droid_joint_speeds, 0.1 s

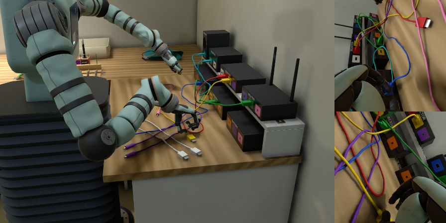R joints 23 31 -45 115 23 -94 67, 440 -135 19, 16 -22 -96, 96 26 10, 8, tips 15 24 90, 15 54 91, 5 36 62. L joints 36 81 -58 108 64 -20 -21, 488 337 72, 48 21 -85, -41 91 -1, 8, tips 14 -25 90, 15 -54 92, 5 -37 62. Torso joints 265. Base. Camera 233 -1032 531, 13 90 -43, 99 -15 -2

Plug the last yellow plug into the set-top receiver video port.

[-0.04, -0.01, -0.09, -0.16, -0.18, 0.22, 0.01, 0.90, 0.000, 0.000, 0.000, 0.000, 0.000, 0.000, 0.000, 0.000, 0.000, 0.00, 0.00, 0.00, 0.00, 0.00, 0.00, 0.00, 0.90, 0.000, 0.000, 0.000, 0.000, 0.000, 0.000, 0.000, 0.000, 0.000, 0.000, 0.000, 0.000, 0.00]
